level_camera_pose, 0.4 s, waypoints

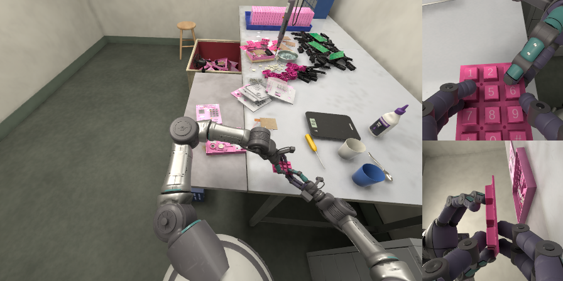R 273 523 261, -64 0 77, 0 100 -1, 4, tips 0 -8 97, 8 8 97, -8 6 98. L 253 512 281, 66 75 -7, -21 9 -97, 35, tips 0 25 96, 8 -17 96, -8 -26 97. Camera 611, 0 79 61, 100 0 0
R568631315436500577500600499004t500500500i500500500m500500500 L563628320566575493479509403035t500500500i500500500m500500500

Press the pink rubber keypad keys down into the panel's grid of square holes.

R568631315436500577500600499000t500518490i500486493m500487492 L563628320566575493480509403020t500496500m500507499
